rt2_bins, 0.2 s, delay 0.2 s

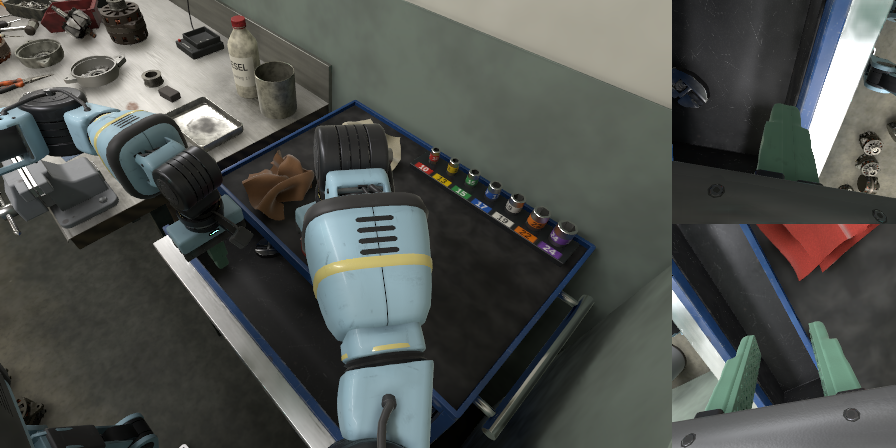R 530 -145 281, 2 10 -99, 96 -27 -1, 41. L 419 45 170, 0 0 -100, -100 2 0, 0. Base. Camera 298 -381 761, 44 45 -78, 73 -69 1

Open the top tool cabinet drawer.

0 128 128 128 128 128 128 161 128 127 113 128 128 128 255 128 128 128
